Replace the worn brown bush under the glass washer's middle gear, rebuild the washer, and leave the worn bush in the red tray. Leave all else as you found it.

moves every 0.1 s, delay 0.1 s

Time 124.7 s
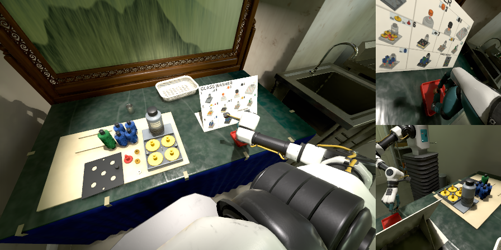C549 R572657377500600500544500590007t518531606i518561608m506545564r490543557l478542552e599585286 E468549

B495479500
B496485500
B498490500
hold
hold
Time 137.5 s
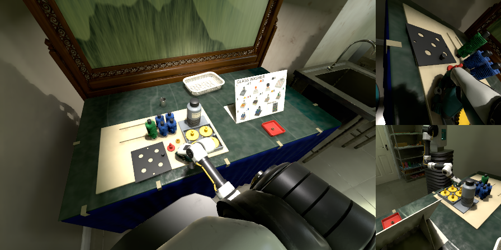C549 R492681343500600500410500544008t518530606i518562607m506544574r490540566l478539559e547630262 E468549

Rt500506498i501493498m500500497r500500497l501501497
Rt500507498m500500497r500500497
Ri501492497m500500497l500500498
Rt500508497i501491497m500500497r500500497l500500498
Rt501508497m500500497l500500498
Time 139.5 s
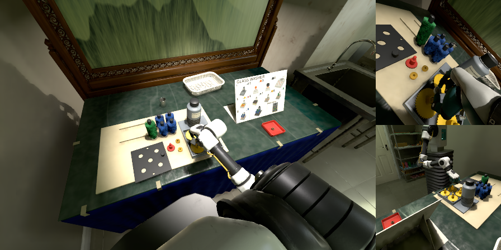C549 R510658362500600499445500584006t518532606i518561608m506544564r490542557l478542552e562624274 E468549

R524505528501518500500t500503499
R519512521500514500500
R511517513500508500500
R504515505t500504498i501495497
R500508500t500503499
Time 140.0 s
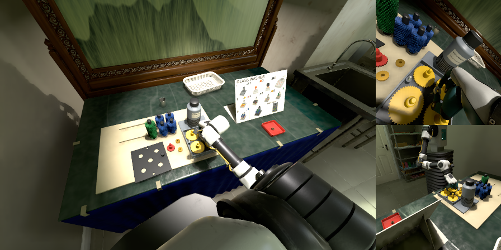C549 R520663373499600499468500595006t518532606i518561608m506544564r490542557l478542552e563622279 E468549

hold
Ri500496498
hold
R500500500
R500504501
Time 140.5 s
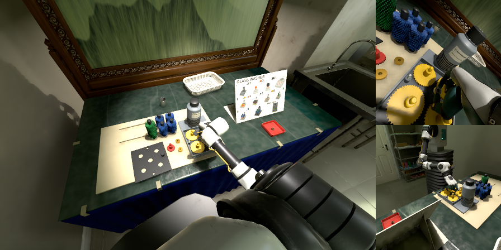C549 R520665374500600500469500595006t518531607i518561608m506544564r490542557l478542552e562622278 E468549

R501509501
R501512501
R500514500
R500514500501500499500
R499514499
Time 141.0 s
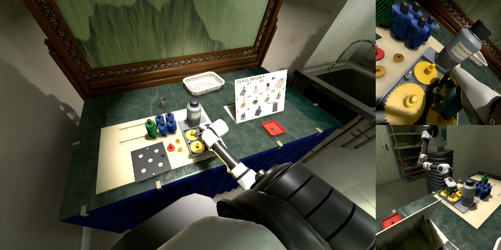C549 R521670374500600500469500595006t518531607i518561608m506544564r490542557l478542552e561623278 E468549

R499514499
R499513499
hold
R500503500
Rt500504498i501495498
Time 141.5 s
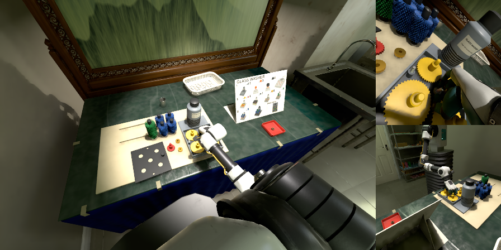C549 R521676374500600501468499595006t518531607i518561607m506544564r490542557l478542552e558625277 E468549

Rt500505498i501494498
Rt500506497i501494497m500501499
R499499500500500500500i501493497r500501499l500500499
hold
hold
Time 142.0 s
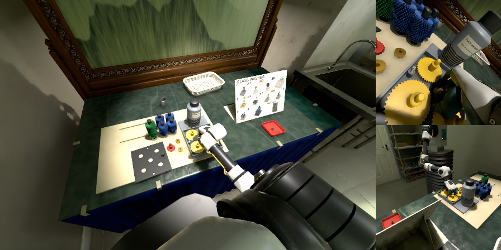C549 R521676375500600501468499595007t517531607i518561608m506545563r490543556l478542551e558625277 E468549

hold
R499499500
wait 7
R500501499t501505498i501495498
R500502499t500502499i500498499
R501502499499499500500t500499500i500501500
Rt500497500i500503500
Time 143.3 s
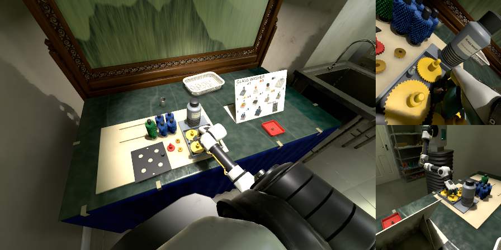C549 R521676374500600501468499595007t518531607i518561608m506545563r490543556l478542551e558625277 E468549

Rt500494502i500505500
R500500500t499495501i499504500
R500496499500501500500t499497500
R501490499t498497499i499502500
R500478499
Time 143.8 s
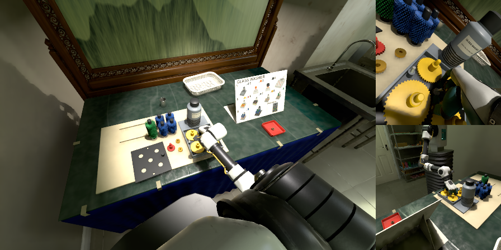C549 R521675374500600500468500595014t518527607i517566608m506545563r490543556l478542551e559624277 E468549

R499468499t500500499m500499502r500499501l500499501
R499462499m500499505r500500503
R499463499t501502500m500498507r500499505l501498505
R499469500m500499507r500497505l501499503
R499479500m500500506r500498506l501499506
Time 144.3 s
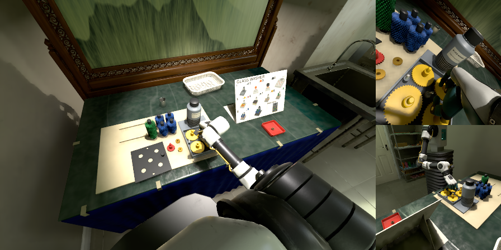C549 R521662374500600500468500595014t517526606i517567608m506544568r490543559l478541553e564621279 E468549

R499488500
Rl500499504
Rm500500501r500500502l500500502
hold
hold
Rt500499501i500501502m500500501
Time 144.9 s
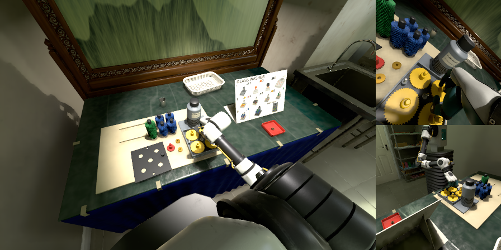C549 R521656374500600500468500595013t518527606i517567608m506544574r490540566l478539559e566620281 E468549

Rt500493509i500509511m499501512
Rt500480517i500523517m498513534
Rt499469516i504532514m499541547
Rt500469507i505525505m501554537
Rt498480500i506511500m502544518
Rt498491498i504505499m501528502
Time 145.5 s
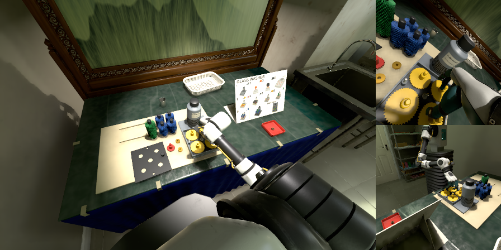C549 R521656374500600500468500595078t517497625i520601626m505579623r490540566l478539560e566620281 E468549

hold
hold
hold
R494496498500499500500t500516501i500489500m500488500
R488494496500497500500
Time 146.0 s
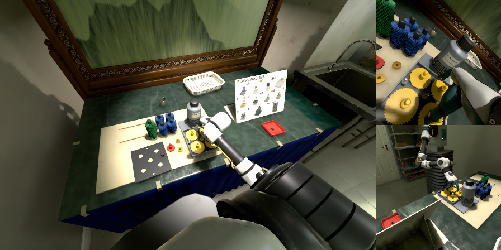C549 R521656374500600500468500595096t515488623i524604625m506606625r490540566l478539560e566620281 E468549

R481493494500492500500t500514501i500489500m500488500
R478495493500486499500t500512500i500490500m500488500
R474497492500482500500t500513500i500488500m500488500
R473498492500481500500t500513500i500489500m500488500
R472500491500480500500t500504500i500489500m500488500
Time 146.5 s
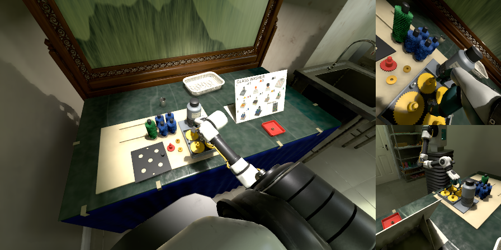C549 R513655372500600500453500589060t515511625i524585626m506586625r490540566l478539560e561622281 E468549

R472500492500480500500t500502500i500495500m500495500
R472502491500480500500t500502500i500496500m500495500
R471502491500480500500
R472503491500480500500i500497499
R471504491500480500500t500511498i499493499m500493498r500500498l501500498
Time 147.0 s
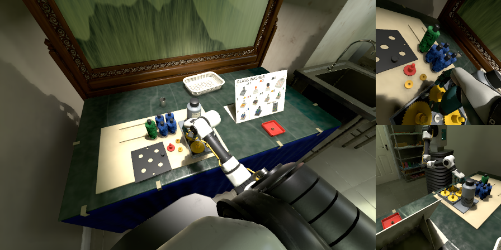C549 R499656368501600500427500569042t515518625i524575626m506575625r490540566l478539560e552625283 E468549

R470505491500481500500t500501500i501500500m501500500r500499500l501500500
R467505490500483500500i500502500r500500501
R460506488r500500501l500500501
R456507486500496500500m500501500
R461506487
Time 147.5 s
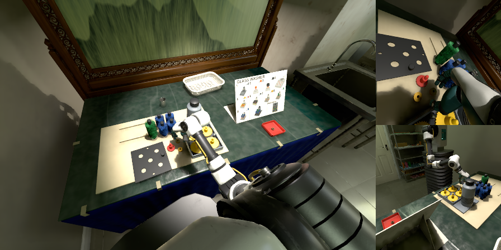C549 R484659364500600501411500545039t515520625i524574625m507574625r490540566l479539559e537627283 E468549

R472503491
R486502495500500500500
R495500498
hold
hold
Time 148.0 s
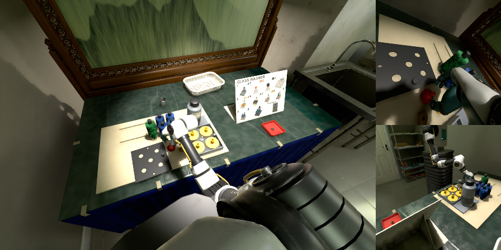C549 R473661360501600500411500545040t515519625i523574625m507574625r490540566l479539559e524628280 E469549

hold
hold
R500498498
hold
R500499498
hold
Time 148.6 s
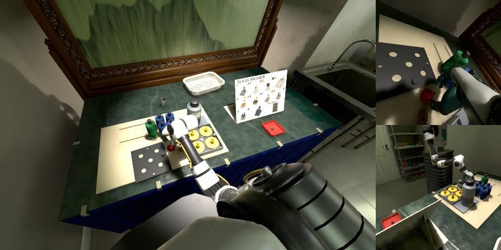C549 R473661360500600500411500545040t515519625i523574625m507574625r490540566l479539559e524628279 E468549

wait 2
R499504500t500506500i500496501m500495500
R500510500
R500516500i500496500m500495500
R500518500t500503499m500499499
R500518499t500510498i500495499m500496499r500500498l500500499
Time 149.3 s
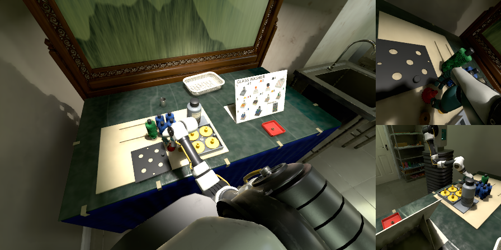C549 R473666360500600500411500545029t515525625i523570625m507569625r490540566l479539559e524628279 E468549

R499515499t500504499i500498500m500498500r500500499l500499500
R500509499t501510498i500494499m500495499r500500498l500500498
Rt500495501i500501500m500501501r500500501l500500501
R500499499
Rt499492502
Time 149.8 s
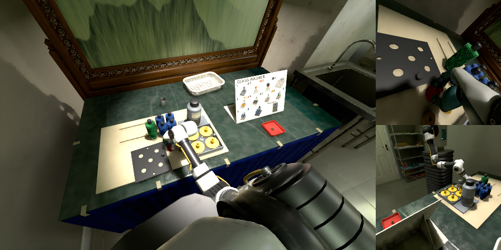C549 R473671360500600500411500545021t516531623i524566625m507566625r490540565l479539559e524628278 E468549

Rt499497500
Rt500505500i500491500m500495500
hold
Ri500496500m500495500
Rt500499500m500495500
Rt500506498i499497499m500497499l500500499
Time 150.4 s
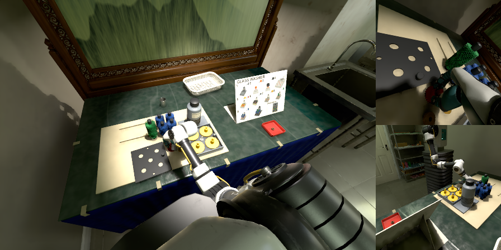C549 R473671360500600500411500545017t515530625i524561625m507563625r490540566l479539560e524628278 E468549

Rt501513496i499493498m499495497r500500497l501500497
Rt501511497i499495499m499498498
Rt501511497i499494498m500496498r500500497
Rt501512497i499493498m500495498r500500497l501500497
Rt501513496i499492497m500494497
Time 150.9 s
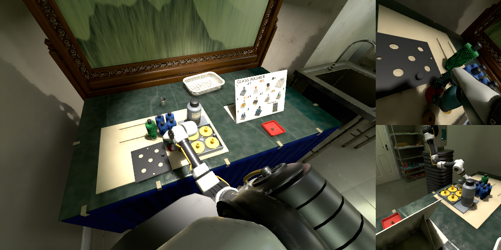C549 R473671360500600500411500545014t515532624i523561625m506561625r490540563l479539557e524628278 E468549

R499495499t501514496r500500497
R499488499i499492498m500493498r500500497l500500498
R499477499m500494498l500500498
R500466499500501500500
R507462502500505500500i498492497r500501498l500501498
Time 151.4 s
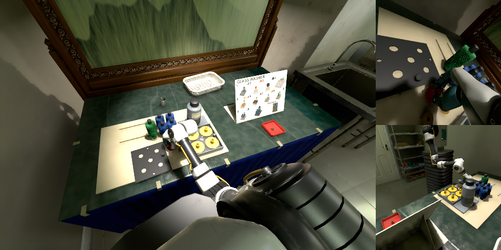C549 R473668360500600500411500545013t515532624i524560625m506561625r491540559l479539553e524628278 E468549

R521466505500511500500
R535477507500516500500
R544488509500518500500r499501499l500501499
R548496511500519500500
R549499512500519500500
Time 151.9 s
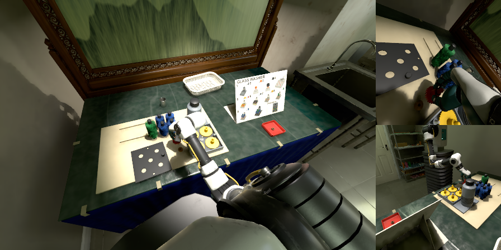C549 R484655363500600500420500560013t515532624i524560625m506561625r490541557l479540551e534628280 E469549

R548500512500519500500r500502499l500501500
R547501512500519500500
R546502513500518500500
R545503513500517500500
R538503512500512500500
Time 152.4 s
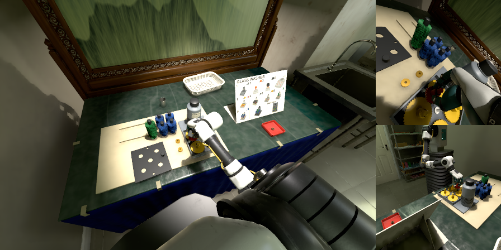C549 R507656369500600500443500582013t515532624i524560625m506561625r490543556l478542551e558624280 E468549

R528502509500507500500
R517500505
hold
R501498500
hold
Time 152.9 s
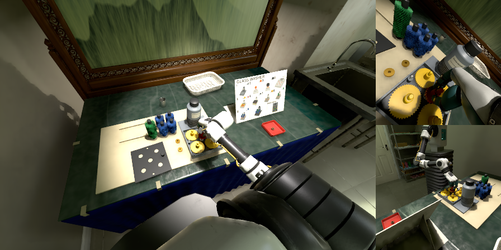C549 R520657373499600500453500588013t515532624i524560625m506561625r490543556l478542551e570617282 E468549

hold
R499500500501499501500
R499503500502499502500
R499507500
R499511499
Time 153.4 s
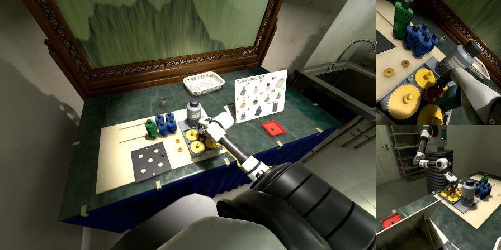C549 R520658373498600501452498588013t515532624i524560625m506561625r490543556l478542551e571617282 E468549

R498513499
R499514499
R499514500
R499513500
R499509499
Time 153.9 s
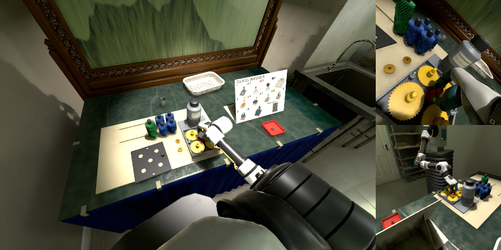C549 R519665373498600501452498588013t515532624i524560625m506561625r490543556l478542551e568619280 E468549

R499503499
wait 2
Rt500507498i499496499m500497499
Rt500499500i500499500m500499500
Rt500498500i500502500m500502500
Rt500496500i500504500m500504500
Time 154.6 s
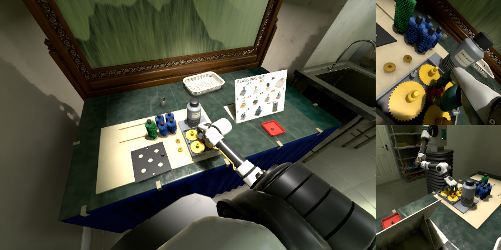C549 R519667373498600502452497588015t515531624i524561625m506561625r490543556l478542551e567620279 E468549

R500498499t500490500i500512500m500511500r500499502l500499501
R500497499t500487500i500516500m500516500r500497503l501497503
R499490500t500490500i500511500m500511500r500498506l500499504
R498483500m500505500r500499504l500499503
R495474499500496500500l500501504
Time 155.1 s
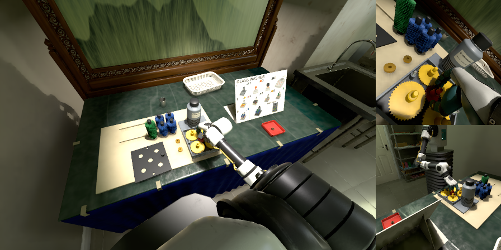C549 R519665373498600502452497588044t515518624i524577625m506577625r490540560l478540554e567620279 E468549

R492472496500492500500m500499500r500500502l501499504
R486476494500486500500l501499504
R481484492500482499500r500500502
R478492491500480499500r500500502
R476496490500480500500r500500502
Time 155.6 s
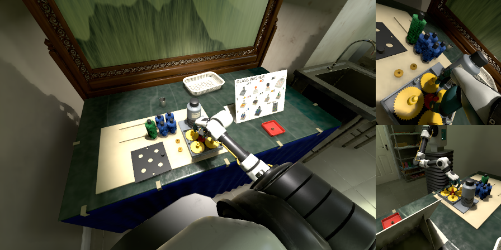C549 R515656371498600501439498579044t515517624i524577625m506576625r490540563l479539559e570617283 E468549

R477499489500480500500r500500502
R476499490500480500500
R476500490500480500500
R476501490500480500500
R477503489500480499500
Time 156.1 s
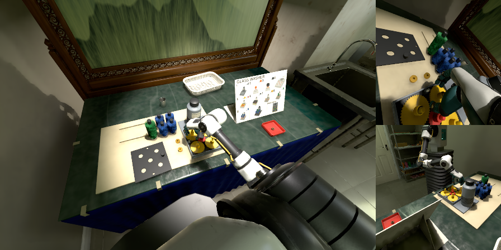C549 R503655366498600501414498552044t515517624i524577625m506576625r490540566l479539559e563620286 E468549

R477503490500480499500
R477503490500480500500
R478504490499480500500
R478505490500480500500
R477504490500480499500
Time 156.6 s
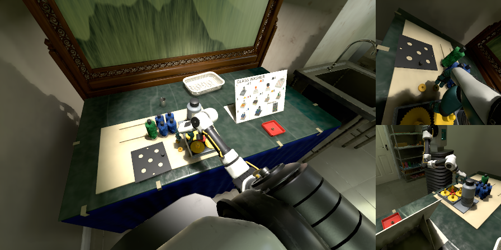C549 R492658362499600500402499520044t515517624i524577625m506576625r490540566l479539559e552623288 E468549

R477505490500481499500
R477505490500480499500
R478506490500480499500
R478505490500480500500
R477505489500481500500
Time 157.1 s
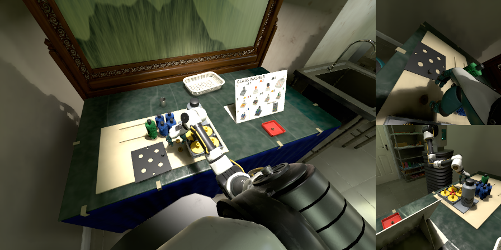C549 R482661357500600500401500487044t515517624i524577625m506576625r490540566l479539559e537624291 E468549

R474506488500483500500
R466509484500489499500
R460511482
R463510483500499500500
R474506488
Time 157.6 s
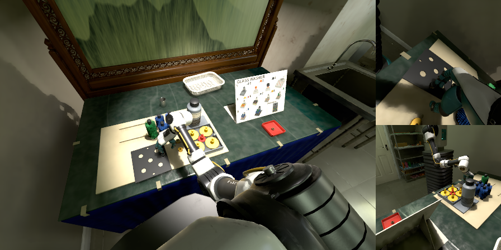C549 R467666351500600500405500468044t515517624i524577625m506576625r490540566l479539559e520624290 E468549

R488502493
R496500497
hold
hold
hold
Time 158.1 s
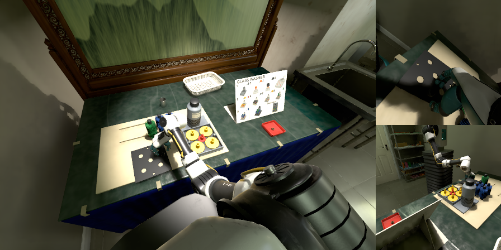C549 R462667349500600500405500468044t515517624i524577625m506576625r490540566l479539559e515624288 E468549

R500505498500497500500t500505500i500495500m500495500
R502512497500494500500
R503517497i500495500m500495500
R502516498t500503500i500495500m500496500
R501510498t500503500
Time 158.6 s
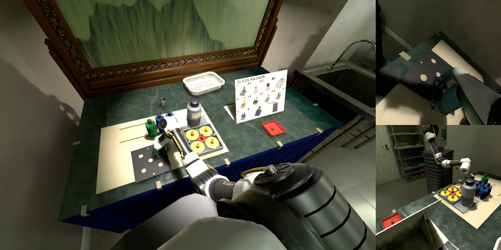C549 R463672348500600500407500463034t515522624i524571625m506571625r490540566l479539559e515623288 E468549

Ri500498500
R500499499501500500500t500502500i500498500m500498500
Rt501512497i499493498m500494498r500500498l500501498
Rt500504499i500498499m500498499r499500500l500501500
Rt501510498i499494499m500495499r500500498l500500498
